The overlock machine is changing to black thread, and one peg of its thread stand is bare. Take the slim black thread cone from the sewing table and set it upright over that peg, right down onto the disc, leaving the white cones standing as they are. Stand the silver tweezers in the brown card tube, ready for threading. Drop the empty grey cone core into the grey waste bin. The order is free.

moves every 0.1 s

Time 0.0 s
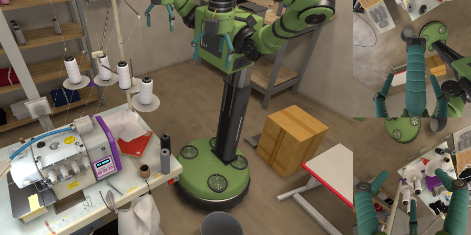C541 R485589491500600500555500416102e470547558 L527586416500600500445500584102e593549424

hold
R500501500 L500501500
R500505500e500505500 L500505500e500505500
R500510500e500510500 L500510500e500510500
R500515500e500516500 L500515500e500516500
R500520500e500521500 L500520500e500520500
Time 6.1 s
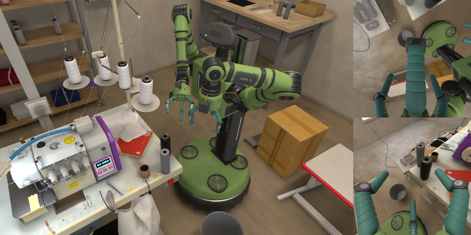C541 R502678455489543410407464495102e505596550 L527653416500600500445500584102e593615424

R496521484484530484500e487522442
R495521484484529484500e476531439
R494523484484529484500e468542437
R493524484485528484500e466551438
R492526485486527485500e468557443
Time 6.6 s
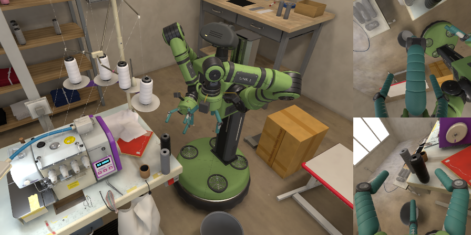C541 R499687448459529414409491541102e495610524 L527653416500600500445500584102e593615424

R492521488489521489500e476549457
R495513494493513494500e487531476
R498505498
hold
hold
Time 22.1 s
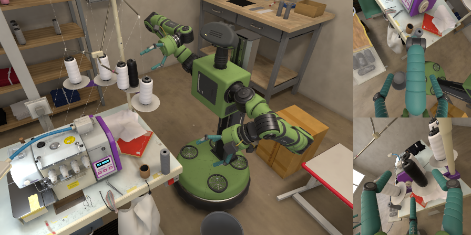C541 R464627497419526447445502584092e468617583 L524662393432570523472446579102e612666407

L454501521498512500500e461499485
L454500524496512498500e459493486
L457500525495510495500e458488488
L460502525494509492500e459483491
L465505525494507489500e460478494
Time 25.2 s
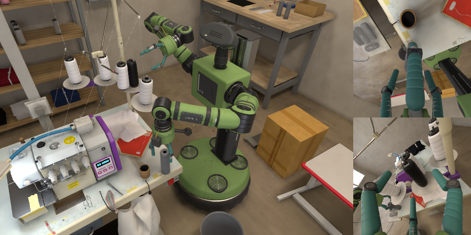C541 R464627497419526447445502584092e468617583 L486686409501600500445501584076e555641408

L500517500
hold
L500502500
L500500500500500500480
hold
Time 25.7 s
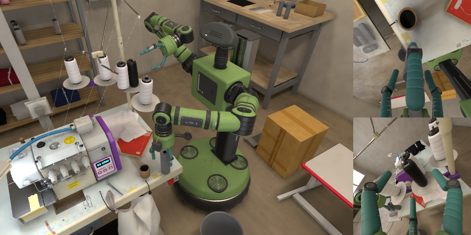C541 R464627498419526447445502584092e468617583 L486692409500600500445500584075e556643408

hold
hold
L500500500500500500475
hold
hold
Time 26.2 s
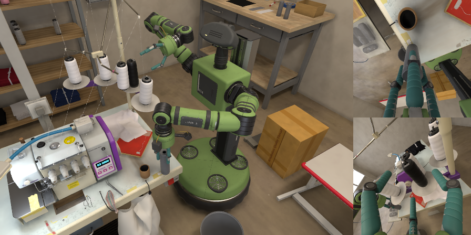C541 R464627498419526447445502584092e468617583 L486692409500600500445500584038e556643408

hold
hold
hold
L501498500
L503489500
L506479500
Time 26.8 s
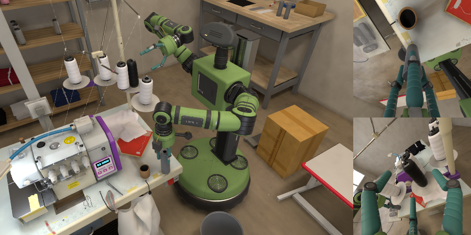C541 R464627497419526447445502584092e468617583 L487690409500600500445500584037e556642408

L513472500
L519472500
L517480500
hold
hold
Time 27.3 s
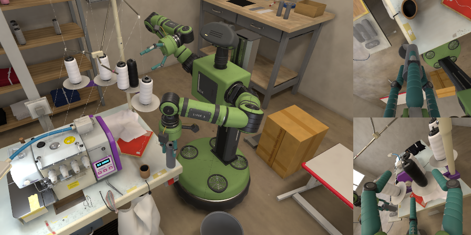C541 R465627498419526447445502584092e468617583 L492681409500600500445500584037e561639408

hold
hold
L520500495500502500500
L540501490500503500500
L560505486500504501500e559511488
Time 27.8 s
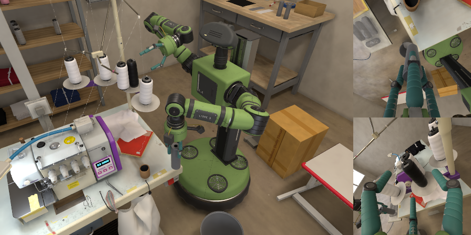C541 R464627498419526447445502584092e468617583 L500682407500600499447500585037e566640406

L567513485500505500500
L567527486501506499500
L563539487501506499500
L555551489501507499500
L548560491500507499500
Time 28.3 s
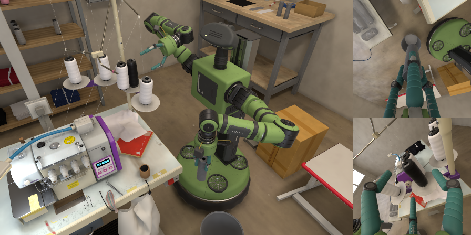C541 R464627497419526447445502584092e468618583 L527696401499600500455500589037e593652403

L538566494500507499500
L531570496500507500500
L526572498500508500500
L524574498500508500500
L522574498500508500500
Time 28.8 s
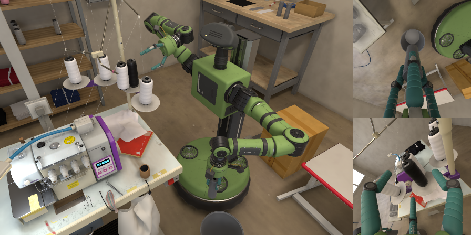C541 R464627497419526447445502584092e468618583 L539723399500600500464500593037e608666405

L520574498499508500500
L518574499499508500500
L517575499499508500500
L516575498500508501500
L515575498500508501500
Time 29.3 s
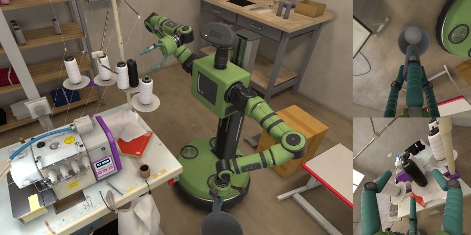C541 R464627498419526447445502584092e468618583 L547759399500600500477500597037e610671406

L514575498500508501500
L513576498499507500500
L511576498499507500500e469525492
L510576499499507501500e466532494
L508573499500506501500e467537498
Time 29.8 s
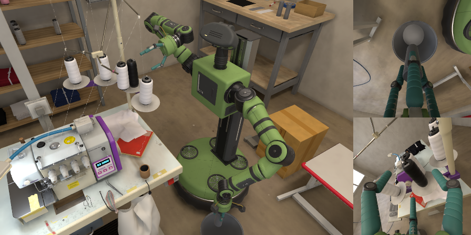C541 R464627497419526447445502584092e468618583 L553792398500600500488500599037e599680403

L507569499500505501500e464537500
L505561499500504501500e469537504
L505553499499504500500e472534506
L504543499e478530508
L503534499499502500500e482525508
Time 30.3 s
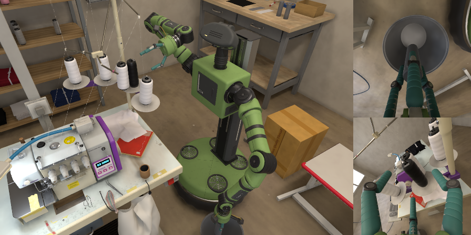C541 R464627497419526447445502584092e468618583 L555817398500600500494500600037e585695404

L502521499e489516506
hold
hold
L500500500
hold
L500500500500500500519
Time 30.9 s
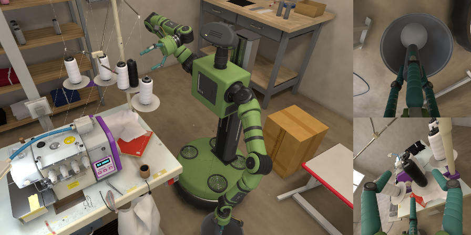C541 R464627498419526447445502584092e468617583 L556820398500600499494501600037e583699406

hold
hold
hold
L500500500500500500506
L500498500
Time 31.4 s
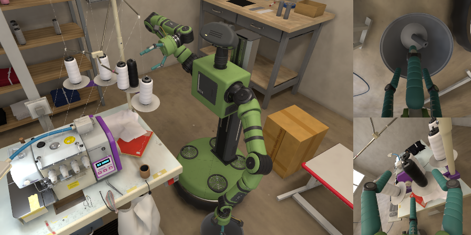C541 R464627497419526447445502584092e468617583 L556820398500600500494500600062e583699406

L500493500
L498477500
L496459499
L494440499
L492429498500501500500
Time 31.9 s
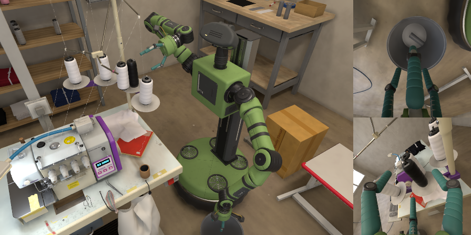C541 R464627497419526447445502584092e468617583 L554805397500600499494501600062e589691403

L491422498499506502500
L490419498497512505500
L489418497495518507500
L488417497494522508500
L486417495493525509500
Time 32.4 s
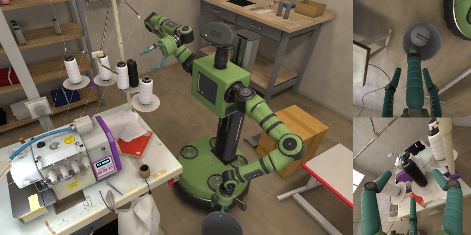C541 R464627497419526447445502584092e468617583 L550770396490599494515508599062e610675406

L485418495492527509494
L484418494491528510500e537492524
Re503499502 L482419493491530511491e530497521
L480419492491531511500e523501517
L478419491491532512495
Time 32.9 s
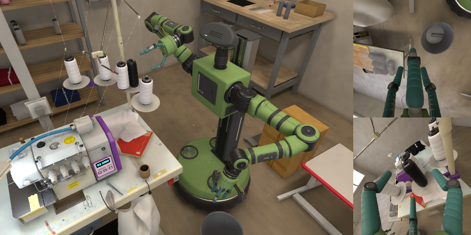C541 R464627498419526447445502584092e469617584 L543739393473596489548523584050e625671415

L474421491491532512500
L469423490491532512495
L458428489490532512500
L448435489490532512496
L436448489491532512500
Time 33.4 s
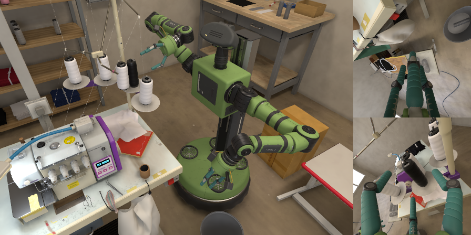C541 R464627498419526447445502584092e469617584 L529707389452588493575544550035e622669412

L427461489491531512495
L421476491491530512500
L418487492491529512495
L417498493491527511500e432492481
L416504493491525511500e429495486
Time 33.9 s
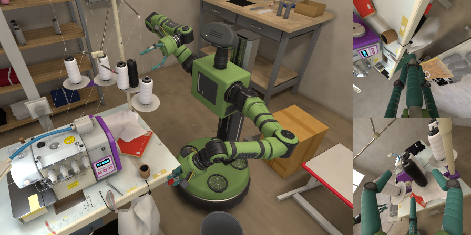C541 R464627498419526447445502584092e469617584 L496696385439579508579561507025e596664401

L416508493492523510500e424498492
L417509493493521509500
L421510493495515507500
L426510494496509505500
L436510495498504503500
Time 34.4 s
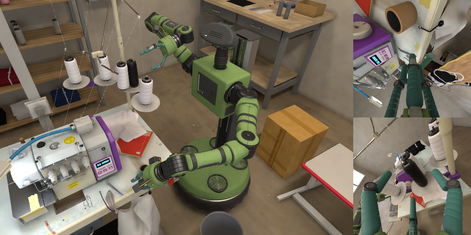C541 R464627497419526447445502584092e469617584 L461699383434572520570569480025e561665401

L446511497
L459512499
L468514500
L477514501
L483513501
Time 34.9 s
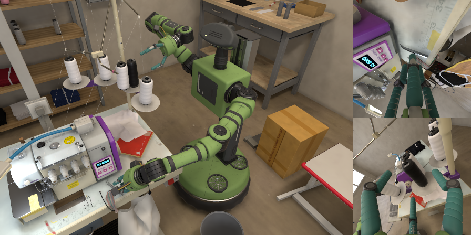C541 R464627498419526447445502584092e469617584 L442704383433572521568570479025e538667411

L490509501
hold
hold
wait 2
L500501500
L500502500
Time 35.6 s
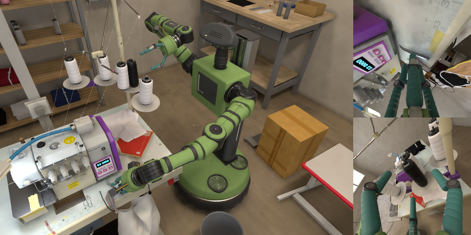C541 R464627498419526447445502584092e469617584 L440706383433572520569570479025e534668414

L500504500
L500505499
L500505499
L500505500
L499505500
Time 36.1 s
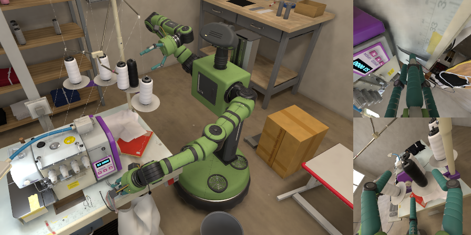C541 R464627497419526447445502584092e469617584 L440708383433572520569570479025e534669414

L500505500
L500505500
L500505500
L500505500
L500505500
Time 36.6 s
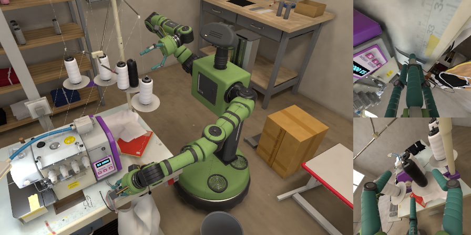C541 R464627497419526447445502584092e469617584 L440710383433572520569570479025e534670414

L500505500
L500505500
L500506499
L500501500
hold
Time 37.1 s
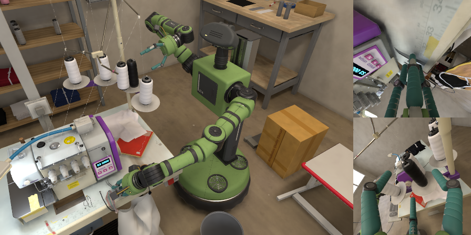C541 R465627498419526447445502584092e469617584 L440711383433571520568570479025e534671414

hold
hold
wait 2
L501502500500500499500
L502503501500500499493
L502504502
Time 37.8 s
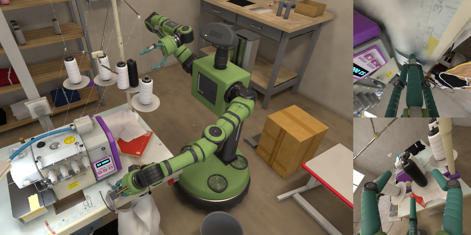C541 R464627498419526447445502584092e469617584 L440711383433572520569570479024e534671414

L503504503500500499486
L502504502
L502502502
hold
L501503502
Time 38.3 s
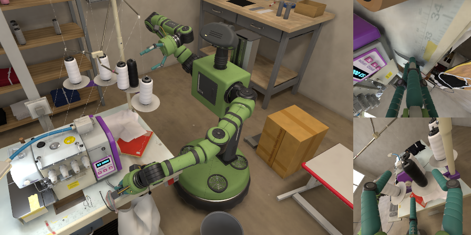C541 R464627498419526447445502584093e469617584 L441711384433572520569569479010e537671412

hold
L500503501501500499490
hold
hold
L500501500500500500500
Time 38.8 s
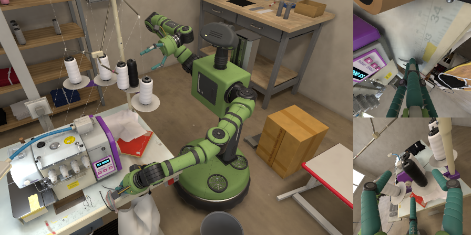C541 R464627498419526447445502584092e469617584 L441712384434572520569569479003e537672412

L500501501
hold
L500499501
L501491500
L502481499
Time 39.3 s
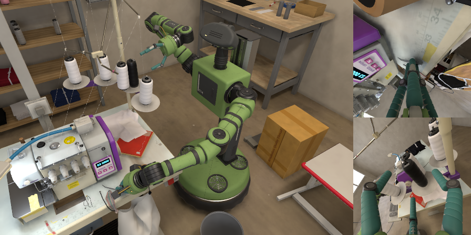C541 R464627498419526447445502584092e469617584 L441712384434572520569569479003e538671411

L504470498
L506467499
L505476499
hold
hold
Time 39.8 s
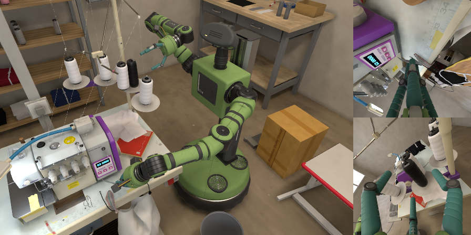C541 R464627498419526447445502584092e469617584 L443701384434572520569569479003e539667410

hold
hold
L506490504504496499500
L511482508508491497500
L514477509516484495500
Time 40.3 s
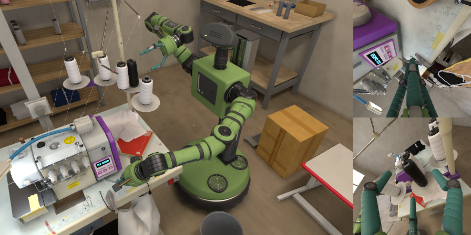C541 R464627497419526447445502584092e469617584 L445698385434572520571569485003e542666409

L514480510522478493500e519487491
L512484509527474492500
L510486508528472491500
L510488507529472491500
L509488508528472490500
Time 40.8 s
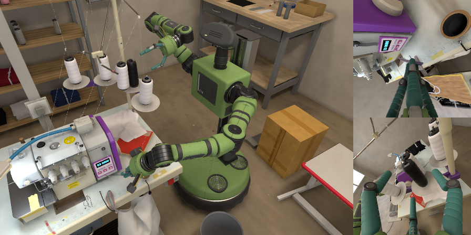C541 R464627497419526447445502584092e469617584 L450691388435572522574556536003e549661406

L509489508528472490500
L509488508528472490500
L509490508529472491500e512491497
L509490507528471491500
L509490508528471491500
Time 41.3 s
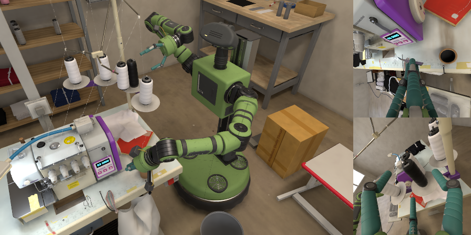C541 R464627497419526447445502584092e469617584 L454686392435572525555521581003e554658404

L509491508528471491500
L509491508528472491500
L510492508528472490500
L510492509528472490500
L510493510528471490500
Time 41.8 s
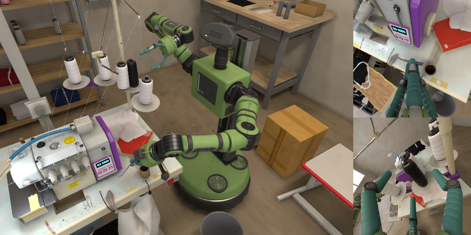C541 R464627497419526447445502584092e469617584 L458683395434571526515478596003e560656403

L510493510527471490500e515492498
L510495510527471490500e516490499
L511495511528471490500
L512496512528471490500
L513497513528471490500
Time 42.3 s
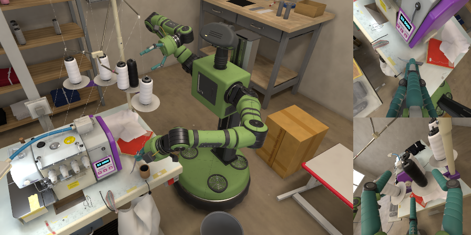C541 R464627498419526447445502584092e469617584 L462680400433570526470443577003e567652402

L513498514527472490500
L513500515524475491500
L512501515519480493500
L509502511512488496500
L505501506506494498500
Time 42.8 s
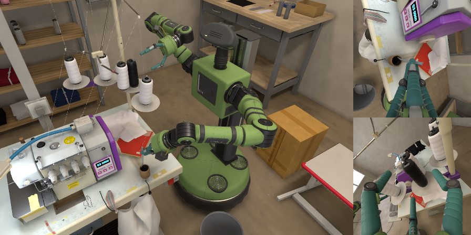C541 R464627498419526447445502584092e469617584 L468680406433569525442429540003e574651402

hold
L500500500
hold
L500501500
L502506501
L504513501
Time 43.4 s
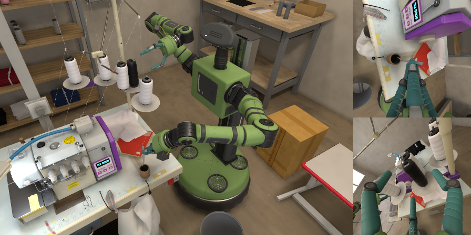C541 R464627498419526447445502584092e469617584 L468681406433569525441429538003e575651402

L505519501e507503499
L503521501e506504499
L501522501
L500521501
L501520500
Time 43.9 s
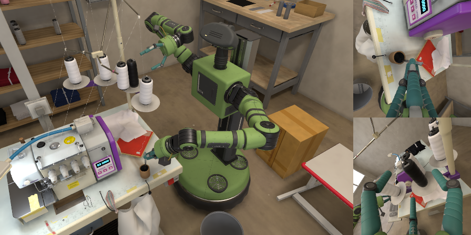C541 R464627498419526447445502584092e469617584 L469688407433569525441429538003e577653401

L501516500
L501510500
hold
hold
hold
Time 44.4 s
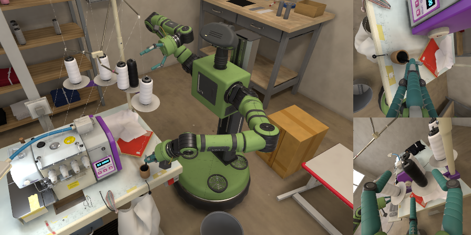C541 R464627498419526447445502584092e469617584 L469694407433569526441429538003e577655401

L500500500500500500512
hold
hold
hold
L500499500500500500507
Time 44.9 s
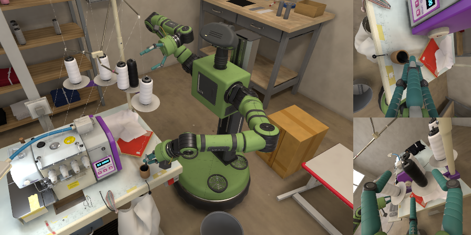C541 R464627498419526447445502584092e469617584 L469694407433569526441429538018e577655401

L501497500
L504492499
L510483496
L517474493500500500522
L524465491
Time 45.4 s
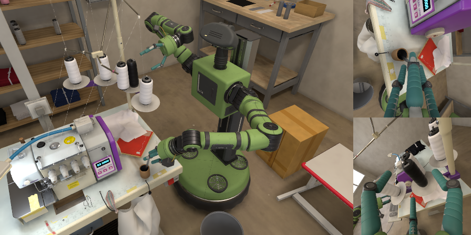C541 R464627497419526447445502584092e469617584 L473687405433569525441429538042e580654401

L528460490500500500528
L528460490
L525464491
L517477494
L508489497
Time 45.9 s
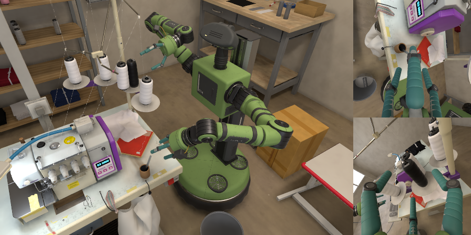C541 R464627498419526447445502584092e469617584 L484673402432569525441429538060e588652402

hold
hold
L500500500
hold
hold
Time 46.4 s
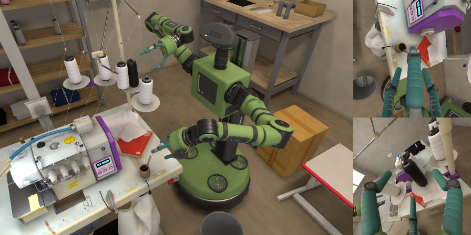C541 R464627498419526447445502584092e469617584 L484672401433569525441429538060e588652402

hold
hold
hold
hold
